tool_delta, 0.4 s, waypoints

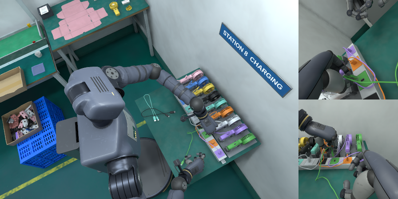R 97 1102 208, -4 74 68, 98 -11 18, 14, tips 17 27 106, 17 68 108, 6 44 74, -10 41 66, -22 39 60. L 193 1127 343, 17 98 5, -47 4 88, 0, tips 15 -39 124, 16 -56 125, 6 -46 63, -10 -43 56, -22 -42 51. Base. Camera 1224, -12 88 45, 99 14 0

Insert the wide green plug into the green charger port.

R500500500t500500500i500500500m500500500r500500500l501500500 L506503521503501495501t501488496i502513495m500500500r500501500l501500500
